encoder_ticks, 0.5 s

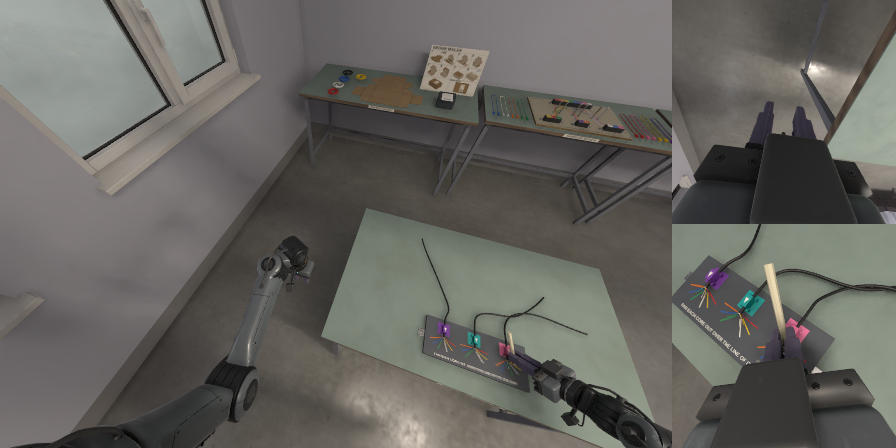R joints 31 67 -70 65 -20 31 45, 484 -483 52, 49 51 -71, 72 -70 -1, 8. L joints 13 -2 11 84 -35 -98 26, 498 253 67, 0 0 -100, 1 -100 0, 30. Torso joints 542. Base. Camera 228 24 866, 55 19 -81, 33 -94 0
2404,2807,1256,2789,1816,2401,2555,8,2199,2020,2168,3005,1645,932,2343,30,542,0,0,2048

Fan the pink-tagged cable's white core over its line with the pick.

2265,2866,1321,2980,2012,2133,2796,0,2200,2021,2167,3002,1645,935,2344,30,544,0,0,2048
